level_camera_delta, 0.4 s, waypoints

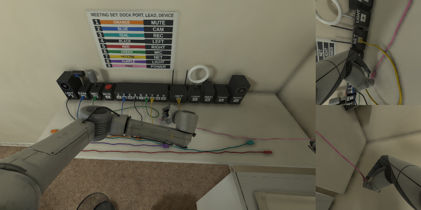R 674 488 268, 62 77 -18, 28 0 96, 0, tips 17 39 135, 17 62 137, 7 48 71, -11 45 63. L 26 612 464, -62 76 17, -26 0 -97, 8, tips 16 -33 134, 17 -68 136, 7 -47 80, -11 -44 71. Base. Head 0 47. Camera 632, 0 73 68, 100 0 0

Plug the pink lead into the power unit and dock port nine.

R500501500500500500500t501509498i502491497m500500499r500500500 L500508500500500500501t500500500i500500500m500500500r500500499 B500500500 E500500
